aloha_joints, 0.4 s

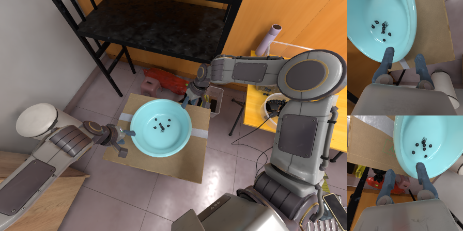R joints 138 28 9 96 10 -45 -17, 429 -249 134, 0 35 -94, 1 94 35, 45. L joints 120 20 54 92 42 -31 -9, 429 65 136, 1 -34 -94, 0 94 -34, 45. Torso joints 145. Base. Head -32 66. Camera 211 -31 665, 35 -21 -91, -52 -85 0
[2.088, 0.349, 0.950, 1.613, 0.733, -0.546, -0.160, 0.63, 2.410, 0.483, 0.163, 1.672, 0.170, -0.791, -0.303, 0.63, 0.145, 0.000, 0.000, 0.000, -0.551, 1.149]

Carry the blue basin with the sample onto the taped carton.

[2.170, 0.351, 0.964, 1.602, 0.772, -0.636, -0.153, 0.63, 2.500, 0.472, 0.158, 1.664, 0.194, -0.885, -0.288, 0.63, 0.145, 0.000, 0.000, 0.000, -0.550, 1.149]
